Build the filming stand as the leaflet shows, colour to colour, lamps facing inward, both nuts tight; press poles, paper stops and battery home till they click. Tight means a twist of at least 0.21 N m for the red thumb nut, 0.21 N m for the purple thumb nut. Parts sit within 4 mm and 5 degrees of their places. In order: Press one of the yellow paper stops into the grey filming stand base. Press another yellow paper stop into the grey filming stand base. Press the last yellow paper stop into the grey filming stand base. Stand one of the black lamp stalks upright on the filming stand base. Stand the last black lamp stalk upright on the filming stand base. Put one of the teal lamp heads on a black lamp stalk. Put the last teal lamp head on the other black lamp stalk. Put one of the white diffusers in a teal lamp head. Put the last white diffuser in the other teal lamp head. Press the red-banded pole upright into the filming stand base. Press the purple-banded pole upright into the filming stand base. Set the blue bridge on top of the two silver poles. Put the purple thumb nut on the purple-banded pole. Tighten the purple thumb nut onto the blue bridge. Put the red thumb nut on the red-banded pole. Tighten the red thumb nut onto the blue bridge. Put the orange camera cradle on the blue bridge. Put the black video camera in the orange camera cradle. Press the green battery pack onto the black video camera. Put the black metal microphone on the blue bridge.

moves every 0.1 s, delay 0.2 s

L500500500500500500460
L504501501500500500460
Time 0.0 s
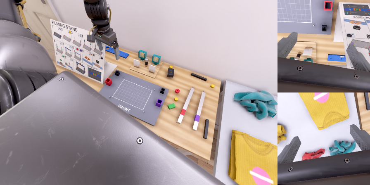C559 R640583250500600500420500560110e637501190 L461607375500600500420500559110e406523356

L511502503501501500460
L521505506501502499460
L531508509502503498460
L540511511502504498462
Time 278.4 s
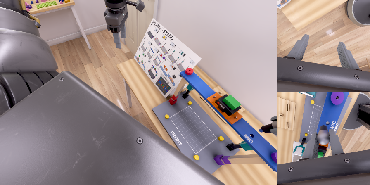C559 R586576268500600500449500414024e626489222 L481583366500600500477500403064e422504355

R500500500
hold
hold
R500502500
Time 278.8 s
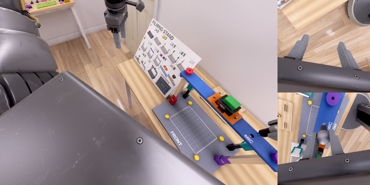C559 R586577267500600500449500414024e626490222 L481583366500600500477500403064e422504355

R500504500
R499506500
R499506500
R499506500
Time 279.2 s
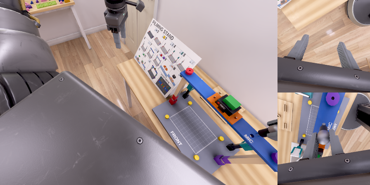C559 R586578267500600500449500414024e626490223 L481583366500600500477500403064e422504355

R500506500
R500506499
R500506499
R500506500
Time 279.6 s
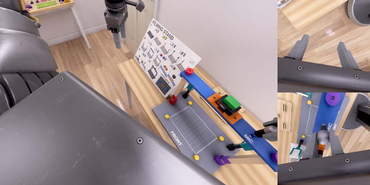C559 R585580267500600500449500414024e627491224 L481583366500600500477500403064e422504355

R500506500
R500506500
R500505500
R500505500
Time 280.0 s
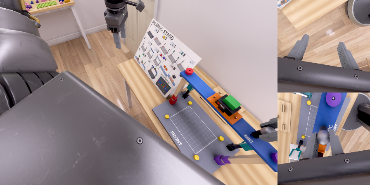C559 R585582267500600500449500414024e628493225 L481583366500600500477500403064e422504355

R500506500
hold
R500502500
hold
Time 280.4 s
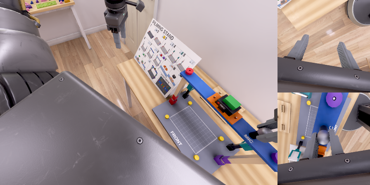C559 R585585267500600500449500414024e628494227 L481583366500600500477500403064e422504355

hold
R500501500500500500516
R500498500
R500492500
R500484500
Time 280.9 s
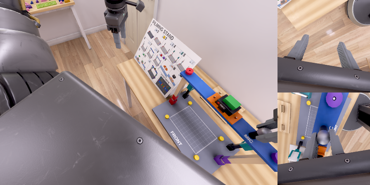C559 R585585267500600500449500414039e628494227 L481583366500600500477500403064e422504355

R500475499
R502468496e492482480
R509467487e496483467
R518470476500500500540
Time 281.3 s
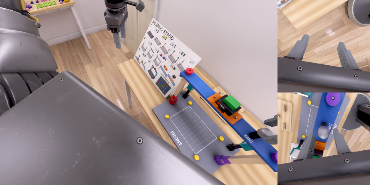C559 R585578267500600500449500414040e627492224 L481583366500600500477500403064e422504355

R527480465
R532489461e509505446
R530496463e505505450
R524499470e503505460
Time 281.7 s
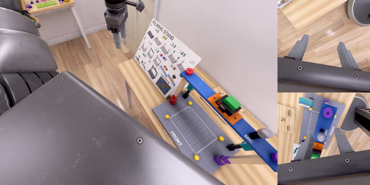C559 R593567257500600500449500414054e628488207 L481583366500600500477500403064e422504355

R515502479
R510503488
R505502494
hold
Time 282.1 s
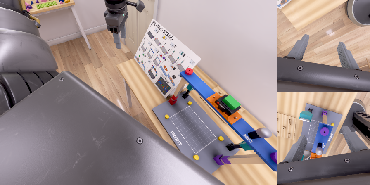C559 R602567246500600500449500414080e630491190 L481583366500600500477500403064e422504355

hold
R500500500
hold
hold
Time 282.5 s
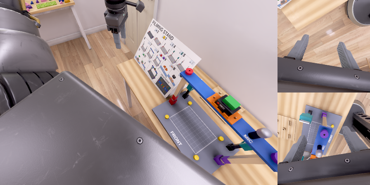C559 R603567245500600500449500414080e630492188 L481583366500600500477500403064e422504355

hold
hold
hold
hold
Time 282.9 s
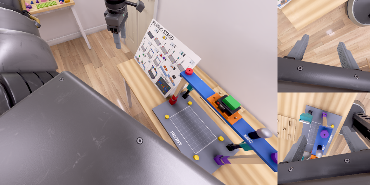C559 R603568245500600500449500414080e630492188 L481583366500600500477500403064e422504355

hold
hold
hold
hold
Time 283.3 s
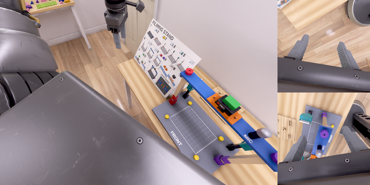C559 R603568245500600500449500414080e631492188 L481583366500600500477500403064e422504355

done
